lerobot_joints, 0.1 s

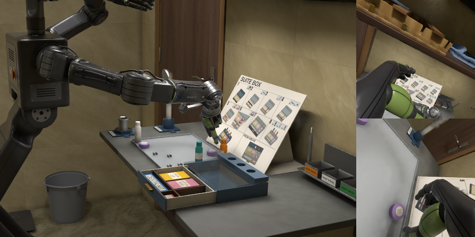R joints 76 60 -84 75 116 -51 -79, 570 -331 74, 30 -6 -95, 25 97 2, 42, tips 15 8 124, 15 85 125, 6 44 74, -10 40 66, -22 39 60. L joints 114 12 -56 114 58 -92 143, 370 -122 549, 29 -87 -39, -95 -31 -2, 96, tips 15 12 123, 21 -106 124, 4 -106 125, -13 -107 122, -28 -104 102. Torso joints 444. Camera -328 -1829 598, 44 86 -25, 89 -45 2
{"right_j1.pos": 75.6, "right_j2.pos": 59.5, "right_j3.pos": -84.5, "right_j4.pos": 75.3, "right_j5.pos": 116.3, "right_j6.pos": -50.9, "right_j7.pos": -79.0, "right_grip.pos": 43, "right_thumb_x.pos": 14.9, "right_thumb_y.pos": 8.1, "right_thumb_z.pos": 124.3, "right_index_x.pos": 15.0, "right_index_y.pos": 85.2, "right_index_z.pos": 125.3, "right_middle_x.pos": 6.5, "right_middle_y.pos": 43.9, "right_middle_z.pos": 73.7, "right_ring_x.pos": -9.9, "right_ring_y.pos": 39.9, "right_ring_z.pos": 66.0, "right_little_x.pos": -21.6, "right_little_y.pos": 38.8, "right_little_z.pos": 59.6, "left_j1.pos": 114.4, "left_j2.pos": 11.6, "left_j3.pos": -55.9, "left_j4.pos": 114.2, "left_j5.pos": 58.3, "left_j6.pos": -92.4, "left_j7.pos": 143.0, "left_grip.pos": 100, "left_thumb_x.pos": 15.0, "left_thumb_y.pos": 12.0, "left_thumb_z.pos": 123.1, "left_index_x.pos": 21.1, "left_index_y.pos": -105.6, "left_index_z.pos": 124.2, "left_middle_x.pos": 4.0, "left_middle_y.pos": -106.2, "left_middle_z.pos": 125.3, "left_ring_x.pos": -12.6, "left_ring_y.pos": -106.9, "left_ring_z.pos": 121.5, "left_little_x.pos": -28.2, "left_little_y.pos": -104.4, "left_little_z.pos": 102.2, "t1.pos": 444.2}

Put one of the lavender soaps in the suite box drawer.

{"right_j1.pos": 73.7, "right_j2.pos": 58.7, "right_j3.pos": -84.2, "right_j4.pos": 74.3, "right_j5.pos": 116.4, "right_j6.pos": -49.5, "right_j7.pos": -80.4, "right_grip.pos": 43, "right_thumb_x.pos": 14.9, "right_thumb_y.pos": 9.0, "right_thumb_z.pos": 124.3, "right_index_x.pos": 15.1, "right_index_y.pos": 84.5, "right_index_z.pos": 125.3, "right_middle_x.pos": 6.5, "right_middle_y.pos": 43.5, "right_middle_z.pos": 73.5, "right_ring_x.pos": -10.0, "right_ring_y.pos": 40.1, "right_ring_z.pos": 65.9, "right_little_x.pos": -21.3, "right_little_y.pos": 38.8, "right_little_z.pos": 59.5, "left_j1.pos": 114.4, "left_j2.pos": 11.5, "left_j3.pos": -55.9, "left_j4.pos": 114.3, "left_j5.pos": 58.2, "left_j6.pos": -92.4, "left_j7.pos": 143.0, "left_grip.pos": 100, "left_thumb_x.pos": 15.0, "left_thumb_y.pos": 11.9, "left_thumb_z.pos": 123.1, "left_index_x.pos": 21.1, "left_index_y.pos": -105.6, "left_index_z.pos": 124.2, "left_middle_x.pos": 4.0, "left_middle_y.pos": -106.2, "left_middle_z.pos": 125.3, "left_ring_x.pos": -12.6, "left_ring_y.pos": -106.9, "left_ring_z.pos": 121.5, "left_little_x.pos": -28.2, "left_little_y.pos": -104.4, "left_little_z.pos": 102.2, "t1.pos": 444.3}
